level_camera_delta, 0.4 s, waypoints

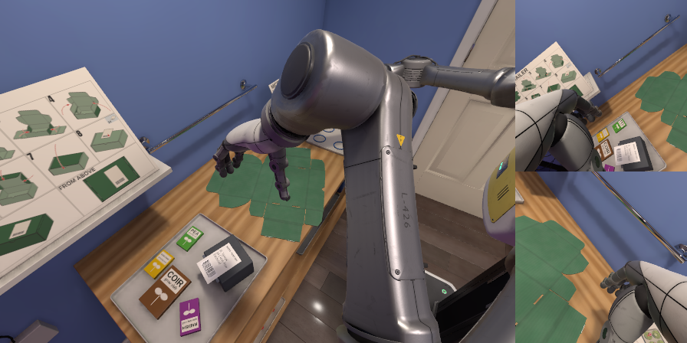R 140 568 920, 11 99 -2, -97 11 23, 104, tips 9 -10 133, 25 112 135, 6 113 135, -11 113 131. L -15 304 301, 0 100 0, 80 0 -60, 104, tips 9 10 133, 25 -112 135, 6 -113 135, -11 -113 131. Base. Camera 762, -4 69 72, 100 5 0

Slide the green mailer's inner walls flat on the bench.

R493518499500500501479t502510500i500488500m500489500r500489500 L500569539499491498478t503486501i500512500m500514500r500514500 B500500500
